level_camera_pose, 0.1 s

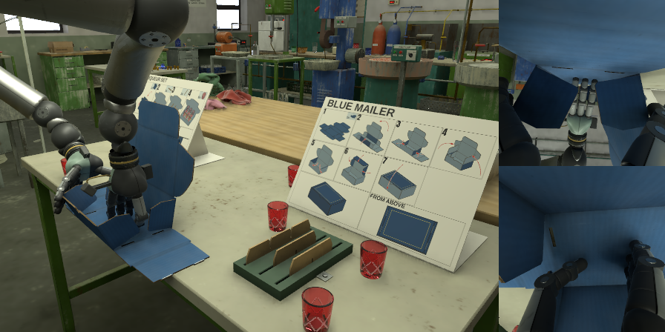R -259 422 795, 4 100 3, -68 1 73, 59, tips 0 -1 141, 23 78 145, 0 76 146, -23 77 146. L -368 395 900, 59 48 -65, 74 1 68, 126, tips 0 102 125, 23 -102 128, 0 -103 128, -23 -102 129. Base. Camera 1220, 0 33 94, 100 1 0
R435605449504600503432501573059t500500500i500500500m500500500r500500500 L408599475559548435574501568126t500500500i500500500m500500500r500500500 B500500500

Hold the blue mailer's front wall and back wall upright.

R435608448509600499432507573057t500500501i500489504m500497501r500498501 L409599476560548436573501568126i500500501
